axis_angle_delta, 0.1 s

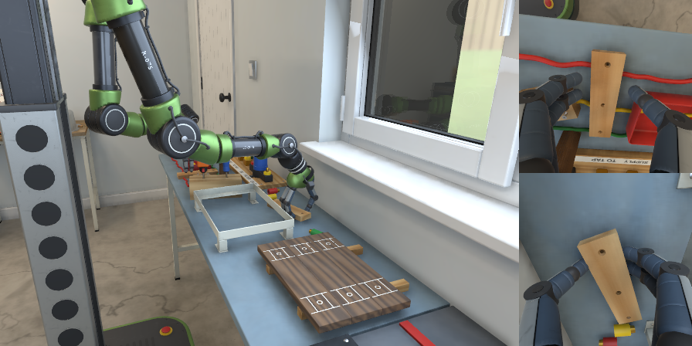R 580 -104 23, -1 0 -100, -100 -1 1, 42, tips 0 -28 145, 12 28 147, -12 34 146. L 326 446 48, 0 0 -100, 1 100 0, 58, tips 0 38 146, 12 -37 147, -12 -37 147. Base. Camera 58 -1071 511, 35 88 -31, 93 -37 0

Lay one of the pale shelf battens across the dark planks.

right position: 0.1 -0.3 2.1; rotation: -0.01 -0.97 -0.23 1.1; gripper: 2.7; thumb: 0.0 1.9 -0.6; index: 0.0 -1.6 -0.5; middle: 0.0 -1.4 -0.3
left position: 0.0 0.0 0.0; gripper: 5.8; thumb: 0.0 0.0 0.0; index: 0.0 0.0 0.0; middle: 0.0 0.0 0.0
base: 0.0 0.0 0.0
